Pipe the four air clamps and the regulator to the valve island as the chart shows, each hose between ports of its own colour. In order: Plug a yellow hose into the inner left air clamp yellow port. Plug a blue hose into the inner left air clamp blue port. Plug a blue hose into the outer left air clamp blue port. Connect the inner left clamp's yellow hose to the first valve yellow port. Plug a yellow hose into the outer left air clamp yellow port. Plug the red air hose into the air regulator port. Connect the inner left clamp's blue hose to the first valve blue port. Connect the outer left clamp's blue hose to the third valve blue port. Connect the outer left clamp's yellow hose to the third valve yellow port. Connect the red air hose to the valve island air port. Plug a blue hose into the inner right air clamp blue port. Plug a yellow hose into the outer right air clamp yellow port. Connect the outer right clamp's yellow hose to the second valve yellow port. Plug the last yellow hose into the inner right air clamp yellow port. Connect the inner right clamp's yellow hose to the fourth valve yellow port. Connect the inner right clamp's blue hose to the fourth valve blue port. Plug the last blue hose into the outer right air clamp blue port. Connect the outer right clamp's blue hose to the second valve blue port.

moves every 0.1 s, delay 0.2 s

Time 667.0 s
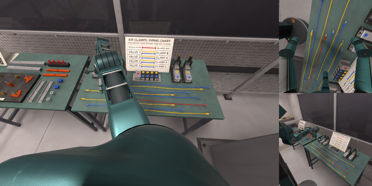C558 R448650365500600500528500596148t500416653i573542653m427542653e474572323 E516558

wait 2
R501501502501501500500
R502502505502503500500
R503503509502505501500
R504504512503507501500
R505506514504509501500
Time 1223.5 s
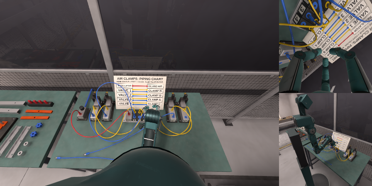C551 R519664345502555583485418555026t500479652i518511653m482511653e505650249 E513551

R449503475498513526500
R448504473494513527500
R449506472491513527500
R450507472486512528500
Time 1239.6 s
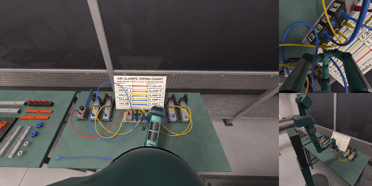C551 R522690348490573567482432571000t500501647i510506651m490506651e508648259 E513551

R501506499500501500500
R500503500
hold
hold
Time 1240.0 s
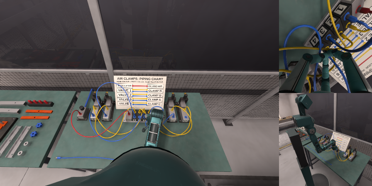C551 R522694348490573567483432571000t500501647i510506651m490506651e508649258 E513551

hold
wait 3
R500502500
R500504500
R500506500
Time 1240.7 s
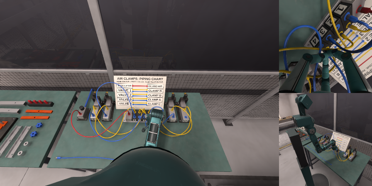C551 R522694348490573567483432571000t500501647i510506651m490506651e508649258 E513551

R500508500
R500509499
R500508499
R500508500
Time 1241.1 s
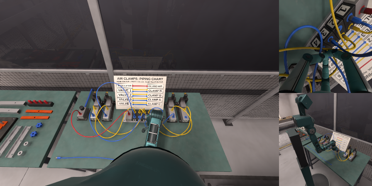C551 R522697348490573568483432571000t500501647i510506651m490506651e508649258 E513551

R500509500
hold
hold
hold
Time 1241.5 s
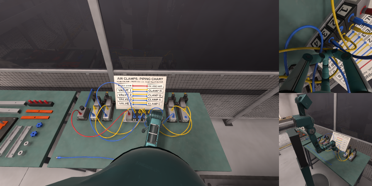C551 R522697349490572569483431570000t500501646i510506651m490506651e508649259 E513551

hold
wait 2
R500504500t500516487i468482472m532482471
R500501501t500502497i482489487m518489487
R500500502497501500500t500485504i500500498m500500498
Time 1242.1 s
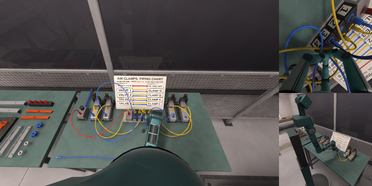C551 R522697349490572569483431570000t500501646i510506651m490506651e508649259 E513551

R499499503496501501500t500479506i507504502m492504502
R499497505495502501500t500479506i508505502m491505502
R499496507493503502500t500484504i509505502m491505502
R498496506494503501500t500490502i507504502m495503501
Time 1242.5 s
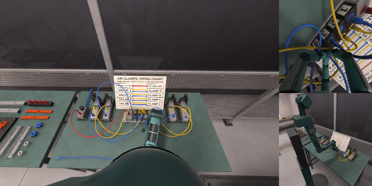C551 R522697349490575565484434574012t500486651i512507651m487507651e508648261 E513551

R498497504496502501500t500497501m499500500
Rt500503500i504503502
Rt500505499
R500500501t500504499m501499500
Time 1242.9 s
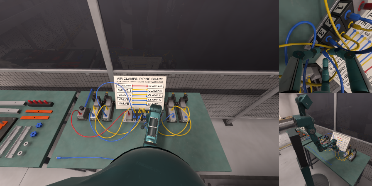C551 R521696350491580560488440579028t500476653i518510652m482511652e509647266 E513551

hold
Rt500501500
hold
hold
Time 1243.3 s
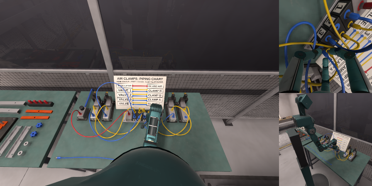C551 R522696351491580560488439579025t500480653i518510653m483510652e509647266 E513551

Ri502501501
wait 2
R499500501498500500500t500502499i499499499m502499499
R499500501496500499500t500506498i492496497m507496497
R499500502493500499500t500502499i497498499m502499499
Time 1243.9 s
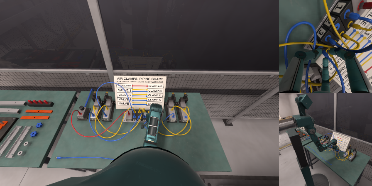C551 R521696351491580559488440579024t500480652i518510653m483510652e509646267 E513551

R500500502492500499500t500506498i493496497m507496497
R500500502493500499500t500505498i494497497m506496497
R500500501495500499500t500502499i498499499m502499499
Rt500501500m502499500
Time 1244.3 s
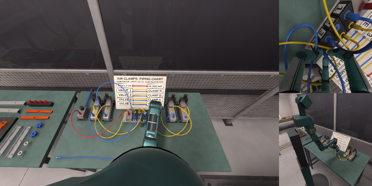C551 R521696351492585552487447584013t500485651i512507650m487507650e510644273 E513551

Rm501499500
Ri499500500
Rt500501500m501499500
Ri500500501m501500500
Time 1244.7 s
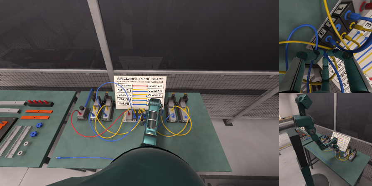C551 R521696351493587549487450586013t500485651i512507650m488507651e510644274 E513551

Rt500500501
Ri501500501m499500500
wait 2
Rt500503499i497499499m503498499
Rt500511494i486492492m514492492
Rt500521488i475485482m526485482
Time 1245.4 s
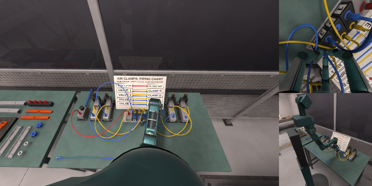C551 R521696351493587549487450586013t500485652i512507651m487508651e510644274 E513551

Rt500528481i468481472m533481472
Ri468481472m533481472
Rt500528480i467481469m534480469
R499500502500500500500t500527481m534481470
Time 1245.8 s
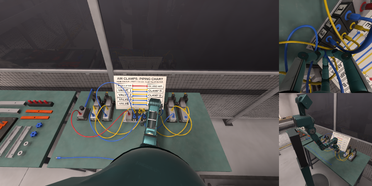C551 R521696351493587549487450586007t500488650i510506650m490506650e510644274 E513551

R499501502
R499504502
R499508502
R499512502
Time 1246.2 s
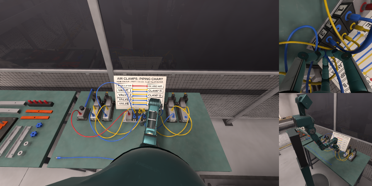C551 R521696351493587549487450586007t500489649i510506650m490506650e510644274 E513551

R499515502
R499515503
R499513504
hold
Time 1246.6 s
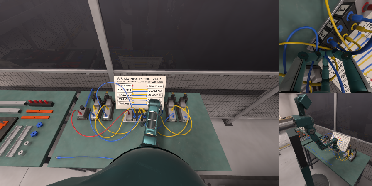C551 R521698352493587549487450586006t500490649i510506650m489506650e510644275 E513551

hold
hold
hold
hold
hold
